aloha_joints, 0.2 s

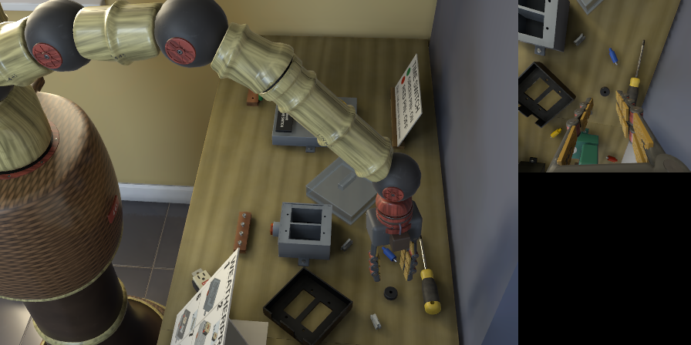R joints 6 62 7 64 0 42 66, 805 -84 965, 7 0 -100, 95 30 7, 48. Torso joints 424. Base. Camera 699 -813 2055, -13 66 -74, 99 14 -5
[0.110, 1.088, 0.122, 1.116, 0.009, 0.736, 1.148, 0.36, 0.424, 0.000, 0.000, 0.000]

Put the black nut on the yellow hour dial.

[0.118, 1.203, 0.096, 1.003, 0.001, 0.824, 1.120, 0.36, 0.424, 0.000, 0.000, 0.000]
